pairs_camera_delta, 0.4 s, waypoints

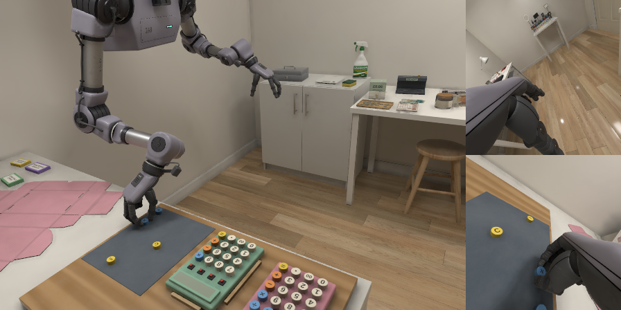R -255 186 957, 8 90 42, -80 31 -51, 15, tips 15 32 125, 22 62 125, 5 61 125, -11 40 65, -27 38 59. L 141 -271 1476, 8 90 42, -91 -10 39, 96, tips 15 12 123, 26 -105 124, 5 -106 125, -16 -106 122, -40 -102 103. Base. Camera 588, -8 -90 -42

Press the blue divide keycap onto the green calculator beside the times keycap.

R: position x=+5 y=-14 z=-17 rotation rx=-0.7 ry=-8.3 rz=-3.9 grip=-15 thumb thumb_x=+1 thumb_y=+10 thumb_z=-3 index index_x=-1 index_y=-7 index_z=-2 middle middle_x=+0 middle_y=-5 middle_z=-1 ring ring_x=+0 ring_y=+0 ring_z=-5 little little_x=+0 little_y=+0 little_z=-3 | L: position x=+0 y=+0 z=+0 | base forward=+0 left=+0 turn_left=+0.0
